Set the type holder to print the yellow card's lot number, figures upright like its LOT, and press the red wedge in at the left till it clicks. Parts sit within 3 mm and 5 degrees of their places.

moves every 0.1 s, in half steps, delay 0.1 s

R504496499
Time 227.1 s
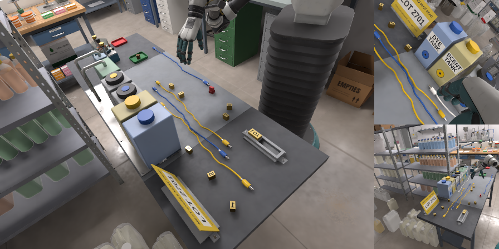C548 R492616454500600500447500415096t515488623i521606624m504606625r487607622l472604602e525619533

R504490499
R504476499e499478504
R502458499e501460504
R502442499e502446501
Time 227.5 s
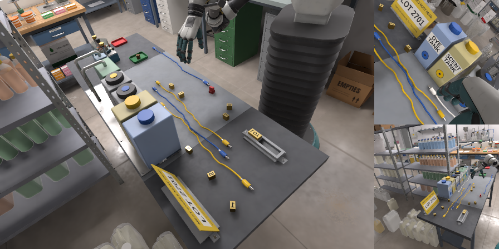C548 R492612454500600500447500415096t515488623i521606624m504606625r487607622l472604602e525616533

R504440499e502448499
R504446499e502450499
R501454498e503454503
R501466498e505458509
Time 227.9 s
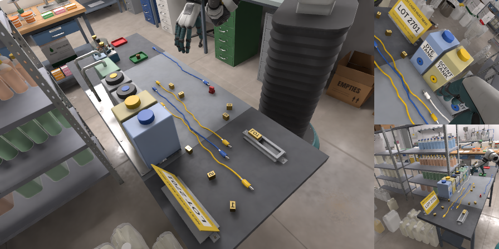C548 R492602454500600500447500415096t515488623i521606624m504606625r487607622l472604602e525606531

R502480499e505470511
R504492499
hold
hold
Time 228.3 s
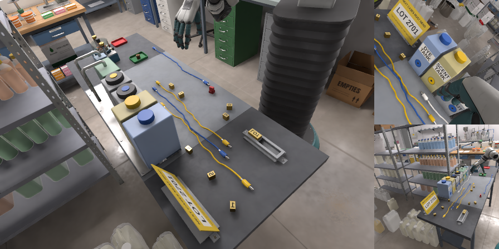C548 R492600454500600500447500415096t515488623i521606624m504606625r487607622l472604602e527603532

hold
hold
hold
Ri498500500m500487500r500495501
Ri496500500m500461491r500472499l501485506
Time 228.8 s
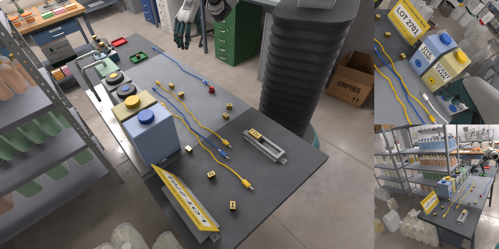C548 R492600454500600500447500415096t515488623i521606624m504606625r487607622l472604602e526603532

Ri495500500m501444468r501440477l505454502
Rm502455454r502442452l507437477
Ri498500500m502478461r505468448l506454454
Rr502494469l504483458
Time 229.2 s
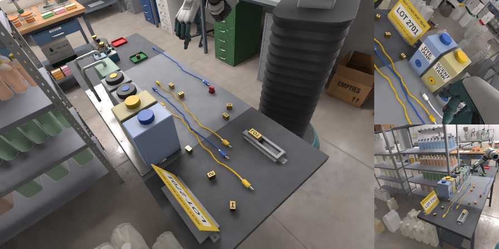C548 R492600454500600500447500415072t515488623i516604624m505546587r490541587l477545593e526603532

Rr500500490l501499481
Rm500500498r500500498l500502495
R500498500500502500500t500509501i500491501r500500498l501501497
R497500503498510499500t500512501i500489501
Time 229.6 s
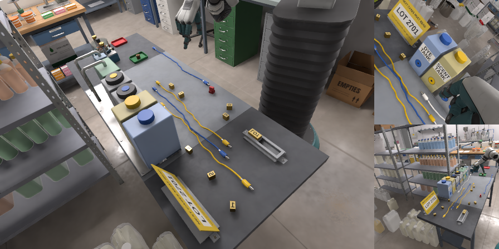C548 R492600454500600500447500415071t515488623i515605624m506543575r490540567l478539562e526603532

R490506509496522495500t500514501i500486501r500500499
R481518514491536490500t500512500i500487500
R472534520488550487500t500513500i500487500
R469548523486558487500t500513500i500488500
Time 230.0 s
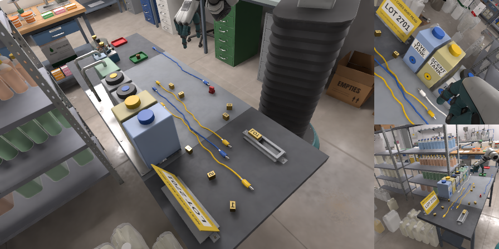C548 R489603456504600496433500426045t515505624i515586625m506544574r490540566l479539560e526602538

R468554526484560488500t500512500i500489500
R470558525483560490500t500508500i500495500
R470558525481560491500t500502500i500496500
R471558523479560493500t500502500
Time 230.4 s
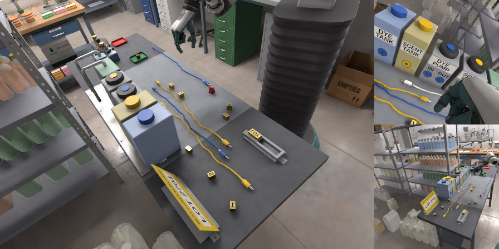C548 R483614461508598482409500459026t515518624i516575625m506544574r490540566l479539560e530604547

R469556523480560495500t500504499i500494499m500500499
R472558525481560497500t500501500i499500500m500500499
R472558525480560502500m500500501
R473560524480560503500m500500501
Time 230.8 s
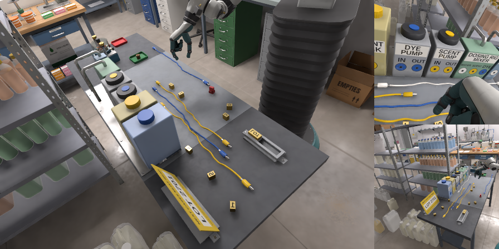C548 R476626466501594466400500498023t515520624i515572625m506544574r490540566l479539560e538611549

R473560524480560503500
R473558522481560505500
R473558522479560508500
R475560522482560511500
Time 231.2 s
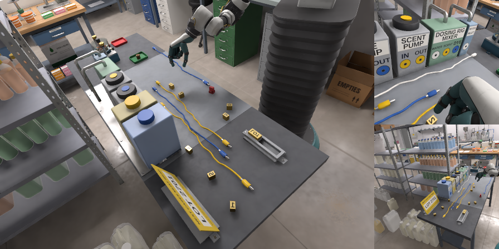C548 R469637470482588457407500538025t515519624i515574625m506543575r490540566l479539560e548620543

R476558519484556511500
R481556514488546510500
R486548510492532508500
R493536506495518505500
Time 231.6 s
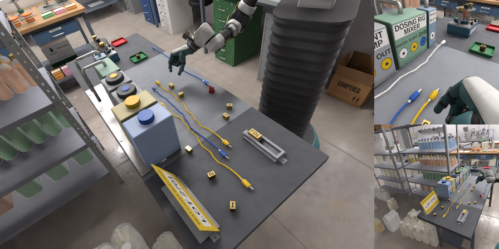C548 R464649474462582458426500567025t515519624i515574625m506543575r490540566l479539560e555625535

R499520502
hold
hold
hold
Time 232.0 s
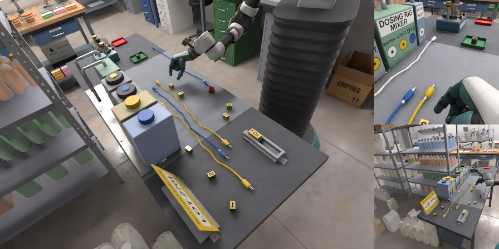C548 R463653474458581459430500571025t515519624i515574625m506543575r490540566l479539560e556625534

hold
hold
R504494499
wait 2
R502496499
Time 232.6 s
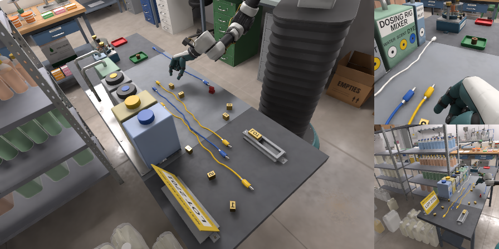C548 R464653474458581459430500571025t515519624i515574625m506543575r490540566l479539560e556625534

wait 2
R499494498
hold
R498490499
R496490499
R496488499
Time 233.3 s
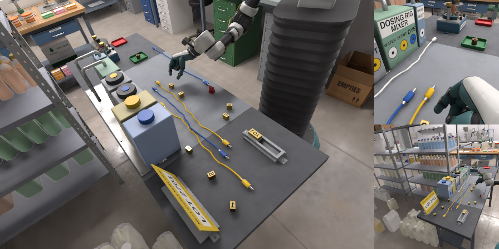C548 R463652474458581459430500571025t515519624i515574625m506543575r490540566l479539560e555625534

hold
R500498500
R502504499
R502508499
